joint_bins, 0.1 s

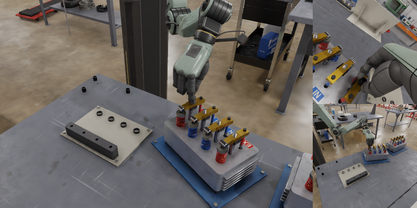R joints 15 27 95 -31 -96 46, 655 -250 200, 2 -2 -100, 33 -94 3, 0, tips 9 44 149, 31 66 150, 8 54 85, -14 50 75. Torso joints 758. Base. Camera 1205 -687 703, -69 39 -61, 50 87 -1

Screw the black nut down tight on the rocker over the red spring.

128 128 128 128 128 128 0 129 128 127 127 128 127 128 128 128 128 128 128 128 128 128 128
